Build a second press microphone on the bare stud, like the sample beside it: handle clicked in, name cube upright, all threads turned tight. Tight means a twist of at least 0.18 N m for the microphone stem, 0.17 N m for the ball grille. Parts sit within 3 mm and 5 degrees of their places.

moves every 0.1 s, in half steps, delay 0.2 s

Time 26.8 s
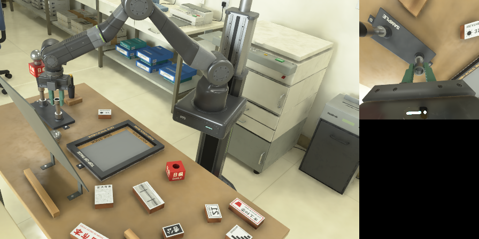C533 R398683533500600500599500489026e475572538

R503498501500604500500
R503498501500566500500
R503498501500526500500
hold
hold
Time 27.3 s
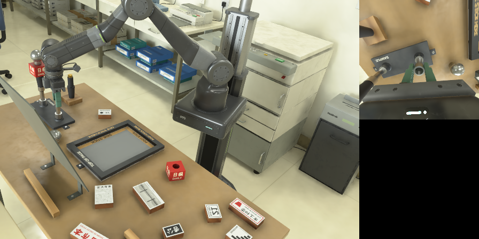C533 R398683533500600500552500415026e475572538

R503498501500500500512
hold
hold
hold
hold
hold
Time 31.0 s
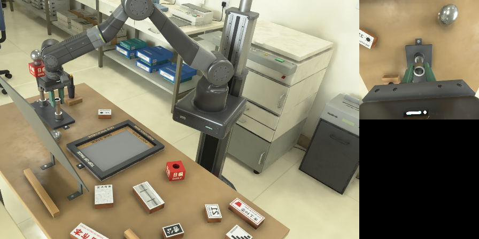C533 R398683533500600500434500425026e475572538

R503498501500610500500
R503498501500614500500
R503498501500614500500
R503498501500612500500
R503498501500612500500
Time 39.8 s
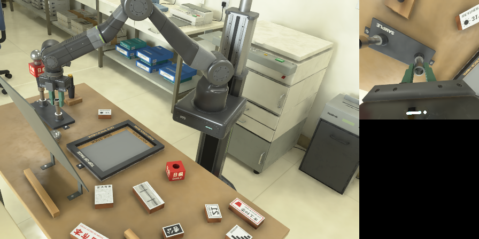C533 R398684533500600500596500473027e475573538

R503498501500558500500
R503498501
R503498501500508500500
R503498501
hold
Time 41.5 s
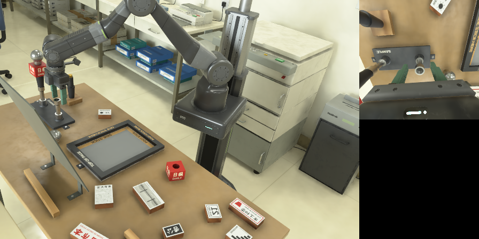C533 R401678536500600500577500436060e477569539

R520456616500418500500
R494456615502414499500
R472460610502418499500
R456472598500426500500
R460490573500446500500
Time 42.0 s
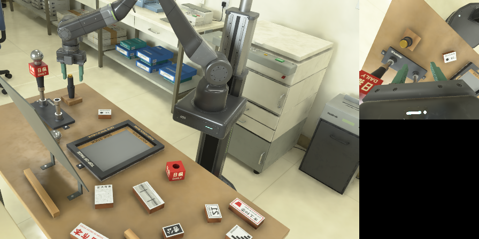C533 R406667565500600500600500503060e484558554

R478512537502474499500
R494518510503492501500
R500508500501498502500
hold
hold
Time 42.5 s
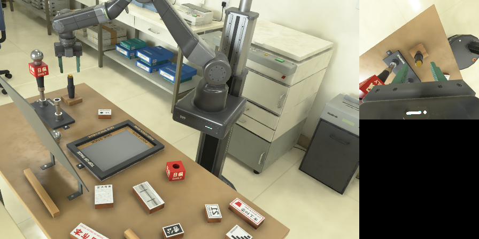C533 R399667578500600500594500535060e479563562

R502508499
R502520499
R502538499
R502550499
R502554499
R503554498
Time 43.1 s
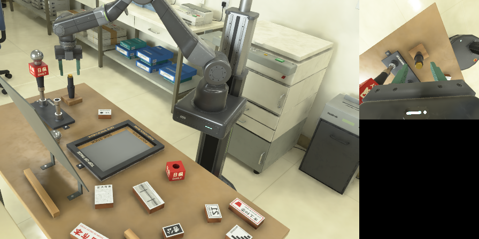C533 R399671578500600500594500535060e477565562

R503540498
R502526499
R502510499
hold
R503498501
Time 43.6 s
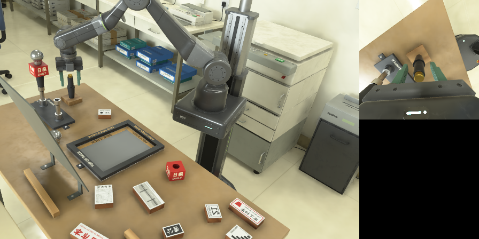C533 R398684577500600500594500535060e472571562

hold
R501498502500500500460
R503498501500500500460
R503498501500500500460
R502498499
R502498499500500500460
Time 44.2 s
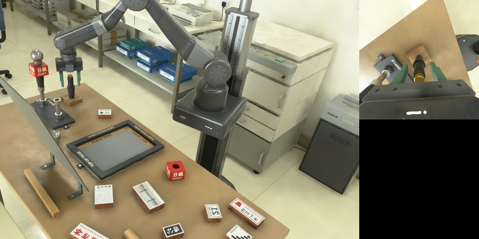C533 R399684578500600500594500535060e472571562

R502498499500500500464
hold
hold
R503496501
R503482501
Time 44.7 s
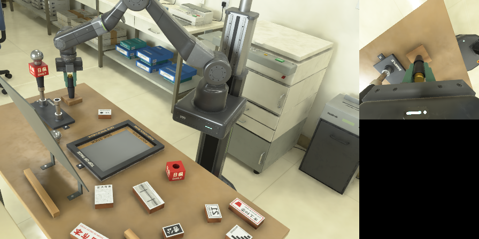C533 R398684577500600500594500535024e472571562

R502460499
R502426487500492500500
R501402471500480500500
R503406438500460500500
R503424407500440500500
R502436390500430500500
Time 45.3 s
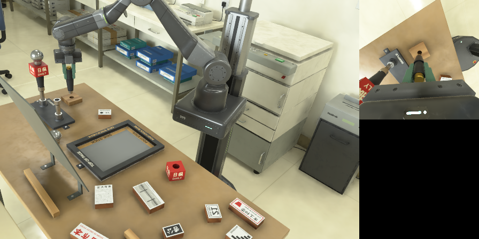C533 R398673576500600500592500539024e477565560

R501436388500428500500
R502438390500426500500
R504444393498428501500
R503480412497440499500
R503516438499454498500
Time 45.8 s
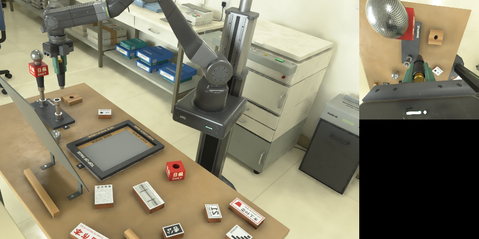C533 R398652547500600501549499587024e484559547

R501532471500472500500
R502522492501488502500
R505510501
hold
hold
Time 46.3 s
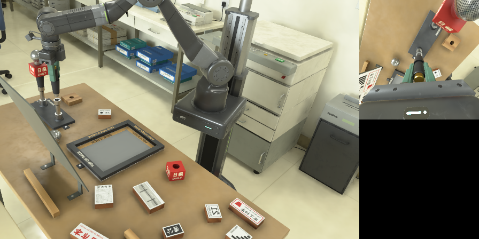C533 R398654533500600500515500599024e484561541

hold
R501506502
R501514502498500501500
R501520502
R503520501
R503522501
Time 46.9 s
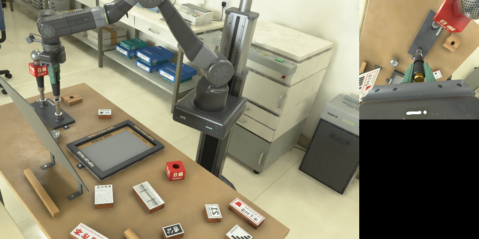C533 R398657533500600500515500599024e483561540

R503520501500500500500
R503518501
R503516501
R503522501
R503524501
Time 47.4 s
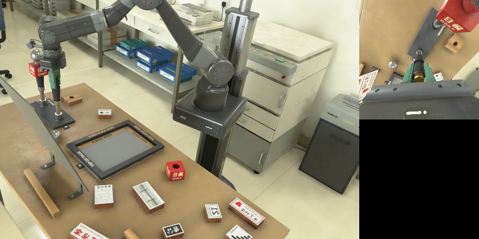C533 R398662533500600500515500599024e482563540

R503524501
hold
R503516501
R503508501
R503500501
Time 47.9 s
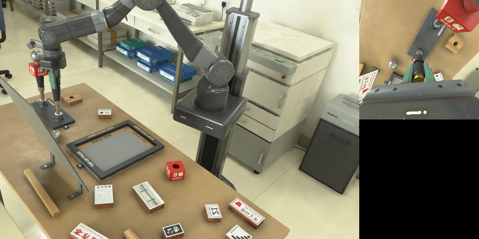C533 R398662533500600500515500599024e481564540

R503492501
R503490501
hold
hold
R503492501500500500518
hold
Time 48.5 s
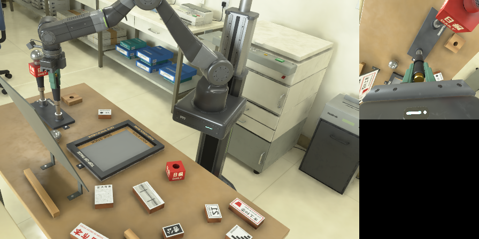C533 R398662533500600500515500599024e482563540

hold
hold
hold
hold
R506492499500498500540
R511478496500496500540
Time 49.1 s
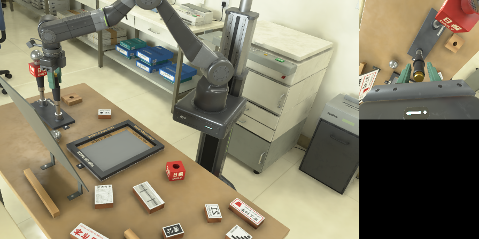C533 R398661533500600500515500599042e482563540

R535478484500486500527
R568494466500470500500
R595510453500458500500
R606518448500454500500
R610522446500452500500
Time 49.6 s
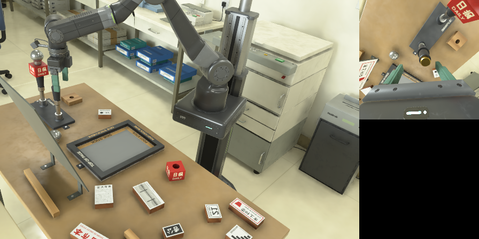C533 R408659527500600500499500600091e488558539

R612524445500450500500
R612524445500450500500
R610522446499450498500
R609522444499450498500
R609524444500452500500
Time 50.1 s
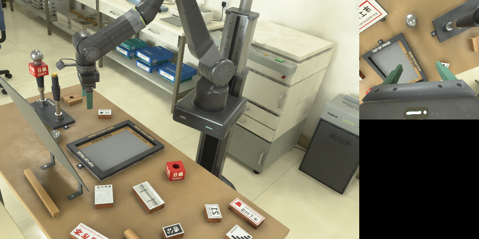C533 R436665512499600500455500589091e504548533

R612524445500452500500
R612522445499450498500
R612524445499450498500
R609524444500450500500
R609522444500452500500
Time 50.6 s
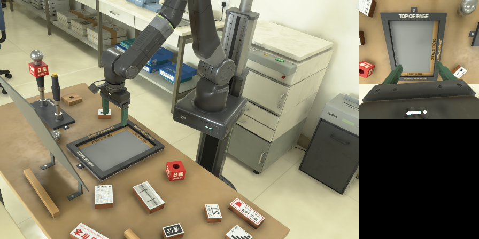C533 R465672497500600500420500559091e517543525

R610524446499452498500
R610524446499450498500
R609524444499450498500
R609524444499452498500
R609524444499452498500
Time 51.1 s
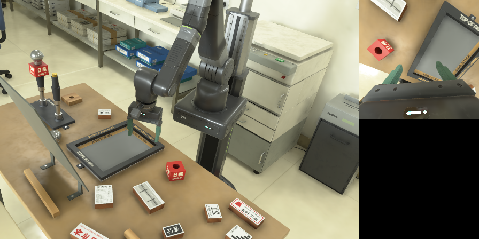C533 R494679481500600500401500517091e531542516

R604528447499452498500
R595532453497456499500
R570534465499468498500
R535532481500484500500
R509524495
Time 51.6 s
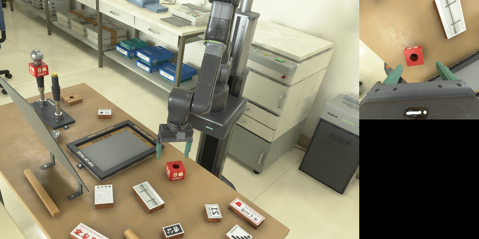C533 R521686467500600500403500475091e545545504

R500510500
hold
hold
hold
hold
hold
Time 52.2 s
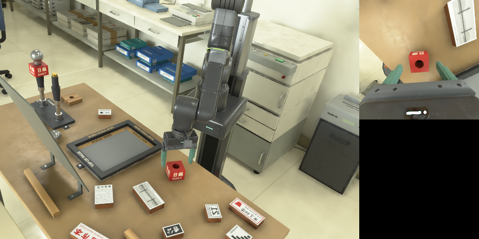C533 R524690466500600500404500471091e547549499

R498500504
hold
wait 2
R501512502
R501528502
R499534503
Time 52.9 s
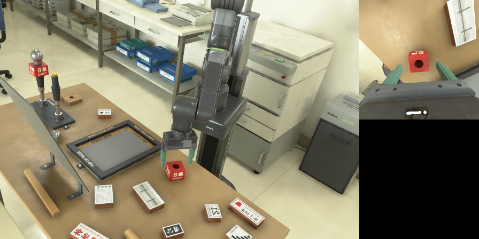C533 R523691466500600500404500471091e547549499

R499530503
R499518503
R501506502
hold
hold
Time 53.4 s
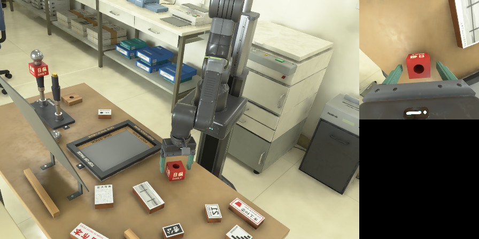C533 R523698466500600500404500471091e545553493

R498500501499500498460
R499498503499500498460
R501498502500500500460
R501498502
hold
